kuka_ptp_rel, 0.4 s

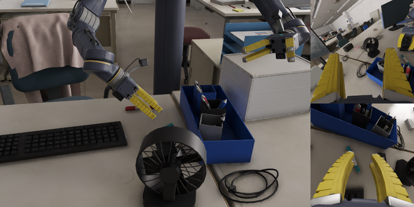R joints 48 16 -45 57 111 -86 112, 691 -45 104, -2 73 -68, 95 23 22, 45. L joints 17 40 -16 101 96 -30 130, 684 280 302, 79 -61 -7, -60 -75 -27, 110. Camera 1582 -21 614, -88 -2 -48, -4 100 2

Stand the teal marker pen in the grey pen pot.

R: PTP_REL {A1 2.64, A2 -5.81, A3 -0.36, A4 -17.13, A5 3.73, A6 -3.17, A7 -0.22}
R: GRIP(45.2)
